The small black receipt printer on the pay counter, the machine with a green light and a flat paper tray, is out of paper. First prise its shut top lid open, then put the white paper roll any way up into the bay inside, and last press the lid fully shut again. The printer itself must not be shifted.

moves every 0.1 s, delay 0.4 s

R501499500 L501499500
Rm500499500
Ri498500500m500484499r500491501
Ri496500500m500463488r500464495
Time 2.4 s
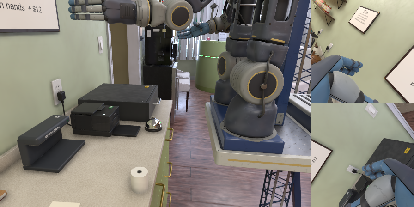C520 R536501513426496432438543565081t513490603i518589604m503590605r489590602e583446462 L458489391408501540540501592081t513510603i518411604m503411605r489410602e578446398

Ri496500500m501453468r502446473
Ri497500500m502465463r502457456
Rr502480461
Rr501497479
Rm500499494
Rm500500496r500500497
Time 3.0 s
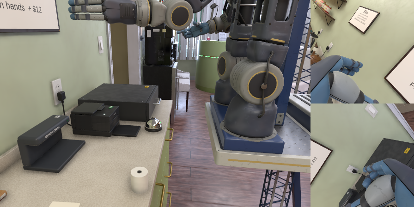C520 R536500513426496432438543565065t513490603i514589604m504545584r490543587e583446462 L458489391408501540540501592081t513510603i518411604m503411605r489410602e578446398

Rm500500497 Lm500501500
Li498500500m500516499r500509501
Li496500500m500537488r500536496
Li496500500m501547468r502554473
Li497500500m502535463r502544457
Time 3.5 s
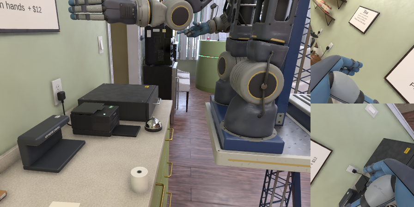C520 R536500513426496432438543565061t513489603i513589604m505537563r492533556e583446462 L458489391408501540540501592081t513510603i518411604m503411605r489410602e578446398

Lr502521462
hold
Lm500501494
Rt500501500i500499500 Lt500499500i500501500m500500496r500499496
R496503498503498502500t500512501i500489501 L501505496505499499500t500495501i500504501m500500497
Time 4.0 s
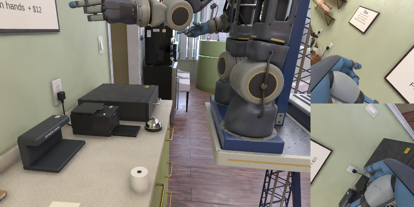C520 R536500513426496432438543565061t513489603i513589604m505537563r492533556e583446462 L458489391408501540540501592061t513510603i513411604m505462572r491466570e578446398

R489507496508494504500t500509501i500491501 L501514492513496496500t500494501i500508501
R480512493514489507500t500507501i500492501 L501524488521494493500t500492502i500508502m500500499r500500499
R473516491518486509500t500504501i500495501 L501531485527492491500t500483502i500517502m500500498r500500498
R470517490520484510500t500511501i500488501m500500498r500501498 L502536483531489491500t500493501i500506501m500500499r500500499
R470517490521484510500t500504500i500496500m500500499r500501500 L503537483532488491500t500487500i500513500m500500498r500500498
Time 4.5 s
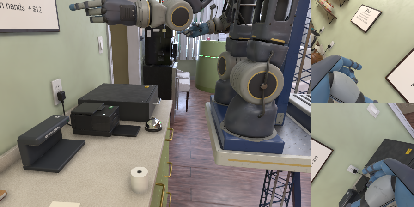C520 R534501513428497431435539565051t513496604i513582605m505537563r492533556e583446463 L458491390408500539539495592056t513508604i513414605m505463563r491466556e578446398

R470517490521484511500t500509500i500491500m500500498r500500498 L505537484531487491500t500506499i500494499m500500501r500500501
R469518489521484511500t500496499i500507499m500500501r500500501 L506536486531486491500i500492499
R469518489521485510500 L508536488530485492500t500509499
R470517489521485510500 L509535489530485492500
R470516489521484510500 L510535490530484492500
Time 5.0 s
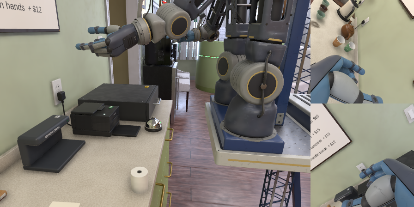C520 R520511507449514415415506552036t513506605i513571606m505537562r491534555e579447478 L458509381402499521518444581033t513492606i513431607m505463561r491466554e572446398

R470517488521484510500 L510534492529483493500
R470517488521485511500 L511534494529482493500
R470517488521485511500 L513533495529481492500
R470516487521484510500 L513532496528481492500
R471516487521484510500 L513531498527480493500
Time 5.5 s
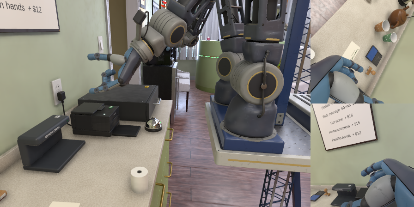C520 R503521501470540413406473520042t513502604i513577605m505537562r491534555e569451492 L462529375401509494489408538047t513501605i513421606m505463562r491466556e565446398

R471517487521484510500 L514531500527480493500
R471517487521485510500 L515530501527480492500e481504494
R471517487521485510500 L514528502527479492500
R471518487521484511500 L514526503526478492500
R471518487520484511500 L514524505526479492500
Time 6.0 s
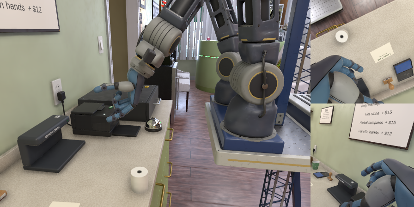C520 R487532495484567427413455479043t513502604i513577605m505537562r491534555e558455499 L469547372410532470473406480047t513502605i513421606m505463562r491466556e557447398

R471518487520485510500 L514523505525479492500
R472518486521485510500 L513522505525478491500
R472519486521484511500 L513520506525477491500
R472520487521484511500 L513519506525477491500
R472520487521484510500 L513518506524477490500
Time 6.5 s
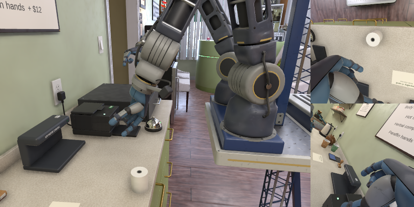C520 R471543489487587453434457438043t513502604i513577605m505537562r491534555e547460501 L477563374431561461480432429047t513502605i513421606m505463562r491466556e547449395

R472521486521485510500 L513516506524477490500
R472522486521485511500 L512515506524477490500
R476521488519486510500 L511513505521480491500
R480517490516488508500 L509510503517483493500
R487510494510493505500 L506506502511489496500
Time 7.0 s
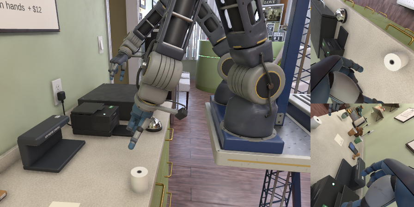C520 R455554483478596484465477409043t513502604i513577605m505537562r491534555e535465498 L484574378460587472509473404047t513502605i513421606m505463562r491466556e535454390

R496503497504497502500 L503502501505495498500
hold
R501499500
R501499500
hold
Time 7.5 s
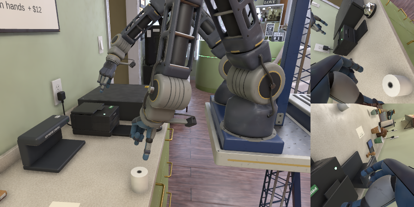C520 R443563479466594505486500401043t513502604i513577605m505537562r491534555e525471493 L489580381477597491536500407047t513502605i513421606m505463562r491466556e526459383

hold
R503498500 L502498500
hold
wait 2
R496511498500501500500 L499510500
R491523496 L498522500
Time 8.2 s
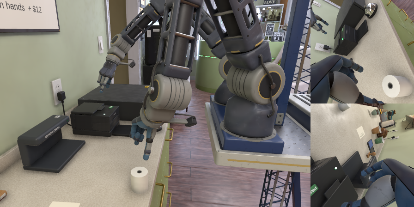C520 R444563479466594505486500401043t513502604i513577605m505537562r491534555e525470493 L489580381478597491536500407047t513502605i513421606m505463562r491466556e527459383

R490533495500501500500 L497531500500501500500
R492537496 L498534500500501501500
R496534498 L500531500
R499527500 L501524500
R501519500 L501516500
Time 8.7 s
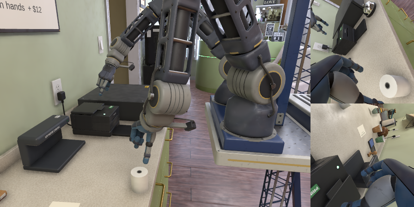C520 R442568478466594505485500401043t513502604i513577605m505537562r491534555e522474494 L488585381478597491536500407047t513502605i513421606m505463562r491466556e522463381

R501512500 L501510500
R502505500500501500500 L501504500
R501501500
hold
hold
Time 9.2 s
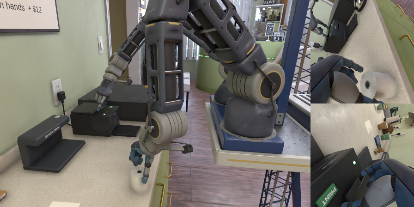C520 R439584477466594505485500401043t513502604i513577605m505537562r491534555e515484498 L487599381477597491536500407047t513502605i513421606m505463562r491466556e510474375

hold
hold
Rt500499500
R500500500i499500500
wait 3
Rt500512500i500487500 Lt500489500i500511500
hold
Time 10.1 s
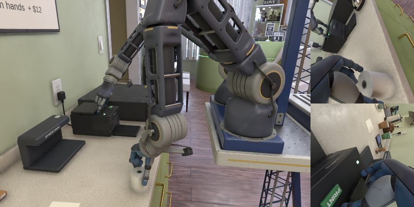C520 R439586477466594505484500401044t513501604i513578605m505537562r491534555e514485499 L487601381477597491536500407047t513502605i513421606m505463562r491466556e509475374

Rt501512500i501488500 Lt500490500i500510500
Rt501505500i501490500 Lt500491500i500510500
Rt501502500i501496500 Lt500496500i500510500
Rt501506500i501492499m500500498r500500498 Lt500499500i500503500r500500499
Rt501511500i502490499m500500497 Lt501494500i501506499m500500498r500500498
Rr500500498 Lt501489499i501508498m500500497r500500497
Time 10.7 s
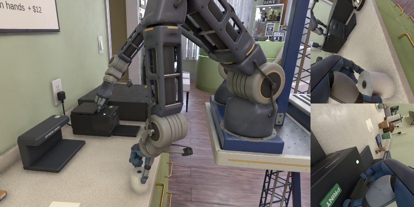C520 R439586477466594506484500401032t512508604i512568605m505537562r491534555e514484498 L487601381477597491536500407032t513492605i513431606m505463562r491466556e509475374

R501498500t501513499i501488499m500500497r500500498 L501496500
R501494500r500500498 L501491500t501487498i501511498m500500497r500500498
R501488500500500501500m500500497r500500498 L501481500500499500500t500487498i501512498r500500498
R500482500500500502500 L501470500m500500497r500500498
R496475501500500502500i502487498m500500497r500500498 L499464503500499500500t500488499r500500498
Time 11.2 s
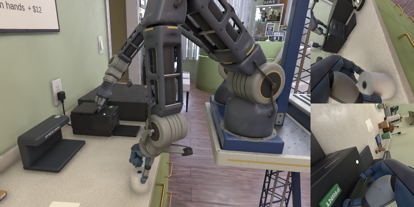C520 R439586477466594506484500401031t512508605i512567605m505537560r491534553e514484498 L487601381477597491536500407030t513491605i513434606m505463561r491466554e509475374

R492470501500500502500 L496465508500499500500
R488466502501500502500 L492468514500498500500t501488499m500500498r500499498
R483467503501500502500i501488498m500501498r500501498 L488472520
R478469504500500503500 L485477524500498500500
R475473505500500503500 L484480526m500499498r500499498
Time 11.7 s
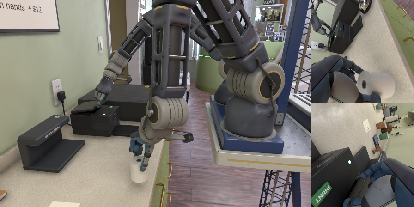C520 R438579477465593506484500401030t512509605i512567606m505537556r491534551e517481497 L487589381477597491537500407029t513490604i513434605m505463557r491466551e518466379

R472477505501500503500r500501498 L484482527501499500500
R471482505501500503500 L483484528501499500500
R472487505 L482484529500498500500
R474491505500500502500 L483484529
R479494504500500502500 L484486526500499501500
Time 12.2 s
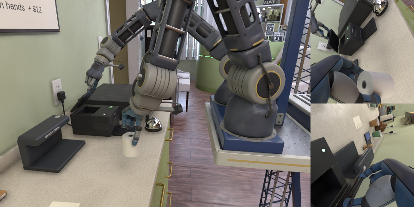C520 R427563479461592506484500401030t513509605i513567605m505538553r491535548e517478493 L480575392478597490540500408029t513490604i513434605m505463554r491465548e529457389

R485497503 L487489521500499501500
R491498502 L492492514
L498495506
R500499500 L500498501
R501499500500500501500
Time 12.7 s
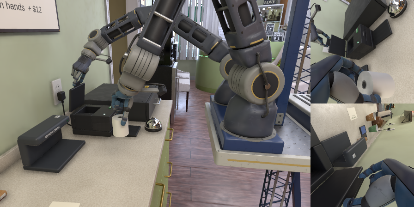C520 R413557481458590507484500401030t513509605i513567605m505538553r491536547e510487492 L471568407478597490542500409030t513490604i513434605m505462553r491465547e533454396

hold
hold
hold
hold
hold
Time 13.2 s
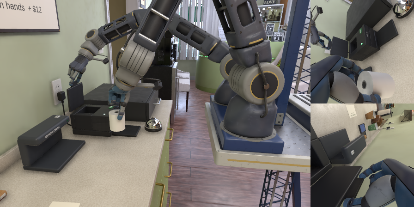C520 R410557482457590507484500401030t513509605i513567605m505538553r491536547e508490492 L468566410478597490542500409030t513490604i513434605m505462553r491465547e534454398

L502499499
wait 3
Rt501506500i500493500
Rt500501500i500499500
Rt500498500i500502500
Rt500496500i500504500
Rt500494500i500507500m500499502r500499502
Rt500496500m500500505r500499504
Rt500498500i500503500m500500505r500499504 Lt502487499i500512499r500499500
Rm500500505r500499505
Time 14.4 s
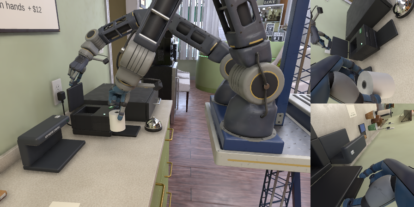C520 R410557482457590507484500401032t513508605i513569606m505538553r491536547e508490492 L468566410478597490542500409030t513490604i513434605m505462553r491465547e534454398

R507493500500502500500m500499504r500499505e505491496 L500499502
R517483500499506500500t500501500m500499504e516475496 L498499505500499500500
R527478507497510500500e527465500 L496498508
R536482519496514500500r500500501 L494498511500499500500
R541488528495516500500 L492498516500499500500
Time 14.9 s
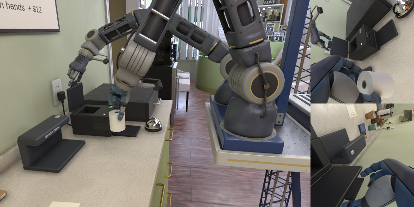C520 R410557482457590507484500401040t513503605i513575606m505537559r492534551e508490492 L468566410478597490542500409029t513490605i512434605m505462553r491464547e534454398

R542491531495517500500 L489498522500498500500
R541494533495518499500 L484498528500498500500
R540495534495518499500 L481498533500497500500t500488498
R540495535494517499500 L478497539500497501500
R540495535495517500500 L475497544500497501500
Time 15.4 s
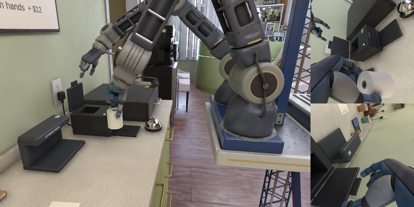C520 R425549489459590510465494407039t513504605i513575606m505536562r492534555e523473493 L465566415478597489544500410029t514490605i512434605m505462553r491464547e532454400

R536496531495516500500 L473497547500496500500
R530497525496513499500 L473497547500496500500
R520498517498508499500 L473496547500496501500t499488499i502512498
R510498507499504500500 L472497547501496501500
L471497547501497500500
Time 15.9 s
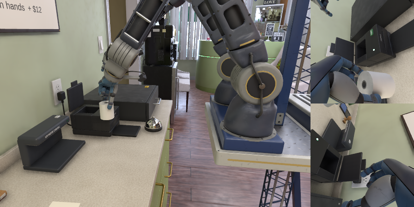C520 R446546508463592514436486424039t513504605i513575606m505536562r492534555e541461497 L454565434479597488548500412029t514490604i512434606m505462553r491464547e527458407

R501499499 L471498546500497500500
L471500545500496501500
L469504543
L473514534500498501500
L484527520
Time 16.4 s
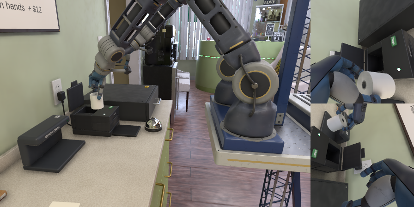C520 R455546515466593515426483434039t513504605i513575606m505536562r492534555e547458498 L438564460480597487554500416030t512491604i513434605m505462553r491464547e519466423

L493536508
L498539502501499500500
L500538499
L501534499e479517487
R501499500 L501527499
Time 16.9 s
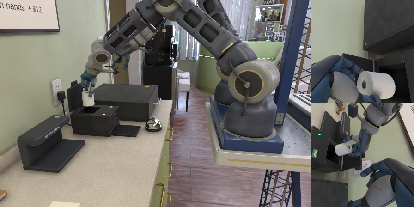C520 R455546515466593515426484434039t513504605i513575606m505536562r492534555e547458497 L424571479480597485558500418030t512491604i513434605m505462553r491464547e513482443

L501519499
L501511500
hold
Lt502487499
hold
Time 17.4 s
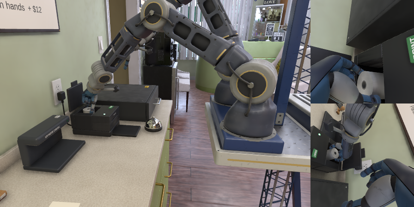C520 R455546515466593515426484434039t513504605i513575606m505536562r492534555e547458498 L423590480480597486559500419030t512491604i513434605m505462553r491464547e502491439

hold
R501499499
hold
R501499498
hold
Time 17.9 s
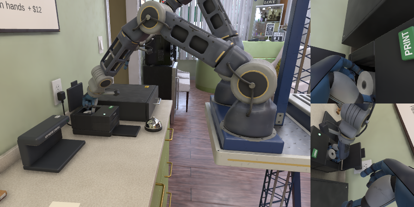C520 R455546515466593515426484434039t513504605i513575606m505536562r492534555e547459498 L423593480480597486559500419030t512491604i513434605m505462553r491464547e500493437

hold
L501499499
hold
Lt501490499i501509499
Lt500497500i500503500
Lt500501500i500499500
Lt500503500i500497500
Lt500504500i500496500
hold
Lt500501500i500497500m500501503r500501502
Lm500501506r500501504
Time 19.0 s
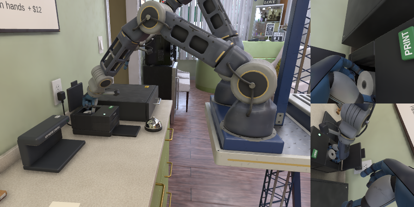C520 R455546515466593515426484434039t513504605i513575606m505536562r492534555e547458497 L423593480480597486558500419032t513492604i513432605m505462553r491464547e500493437

L501498499t500499500m500501506r500501504
L501491500m500500505r500501505
L502481500t500499500m500500504r500501504
L502469500r500501503
L501460499500501501500r500501502
L502455497499507503500
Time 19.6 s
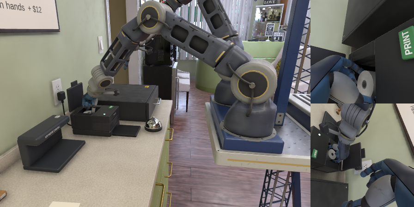C520 R455546515466593515426484434039t513504605i513575606m505536562r492534555e547458497 L423593480480597486559500419036t513494604i513428605m505464559r491465551e500493437

L503454494497513504500
L502454493497515505500e510478484
L499454496498516506500
L491456497498515506500
L483460501498514505500
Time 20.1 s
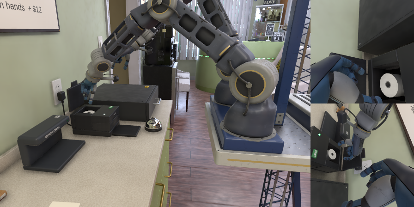C520 R455546515466593515426484434039t513504605i513575606m505536562r492534555e547458497 L424574479477596487553501415035t513494604i513428605m505464562r491467555e509484440

L472471504498512504500
L462484505498509503500
L458498506499506503500
L461508506500504502500
L476523504
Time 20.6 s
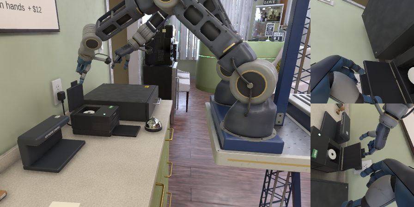C520 R455546515466593515426484434039t513504605i513575606m505536562r492534555e547459497 L418551479464593491527501404035t513494604i513428605m505464562r491467555e512477434

L495533502500501501500
L517526498
L534514495501500499500e516467492
L541507494501500498500
L539510494
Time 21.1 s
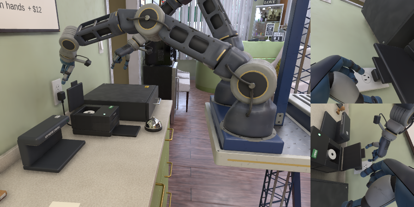C520 R455546515466593515426484434039t513504605i513575606m505536562r492534555e547459497 L400557481461592492519500402035t513494604i513428605m505464562r491467555e498497436

L536516494500500498500
L533520493500500498500
L528525494500500498500
L522527496501500498500
L516526497501500498500
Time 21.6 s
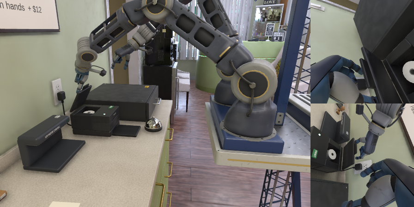C520 R455546515466593515426484434039t513504605i513575606m505536562r492534555e547458498 L417565479462592493518500402035t512494604i513428605m505464562r491467555e504484433

L510522498500500498500
L506517499
L504512499e492508493
L502506499
L501502499
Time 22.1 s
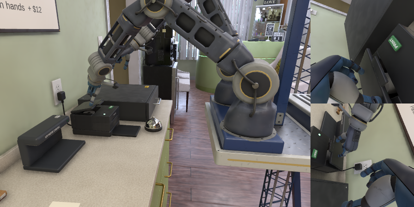C520 R455546515466593515426484434039t513504605i513575606m505536562r492534555e547458498 L429579477465594494519500402035t512493604i513428605m505464562r491467555e504482427

hold
hold
L501491499t501512500i501487500
L501479498t501514499i501485499
L504466497t500510500i500490499
L509461493t500502500i500499500
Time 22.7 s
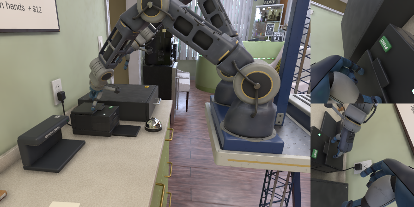C520 R455546515466593515426484434039t513504605i513575606m505536562r492534555e547459497 L430583477466594494518500402035t512494604i512428605m505464562r491467555e501484424

L517463487
L523468481
L528473478i500501500
L529476477
L524481480
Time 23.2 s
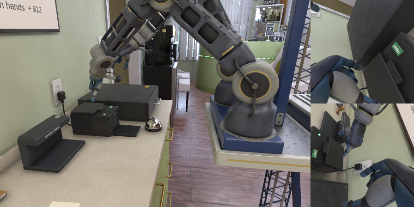C520 R455546515466593515426484434039t513504605i513575606m505536562r492534555e547459497 L433569475466594494518500402053t513505604i513415605m505464562r491467555e508476426

L517487486
L510493493
hold
hold
hold
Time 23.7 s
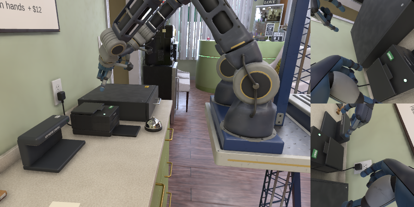C520 R455546515466593515426484434039t513504605i513575606m505536562r492534555e547459497 L446557464466594494518500402051t513504605i513417605m505464562r491467555e522462418

hold
hold
hold
L501499499
hold
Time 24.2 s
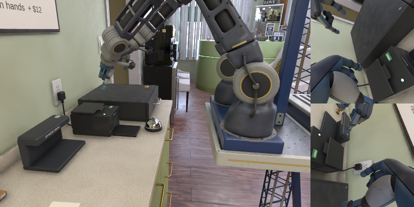C520 R455546515466593515426484434039t513504605i513575606m505536562r492534555e547459497 L447556463466594494519500402051t513504605i513417605m505464562r491467555e524461417

hold
hold
hold
hold
hold
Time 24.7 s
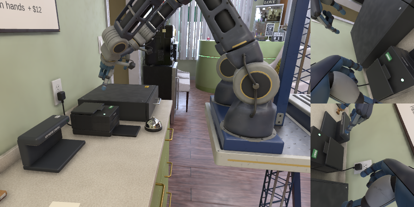C520 R455546515466593515426484434039t513504605i513575606m505536562r492534555e547459497 L447556463466594493519500402051t513504605i513417605m505464562r491467555e524461417

done
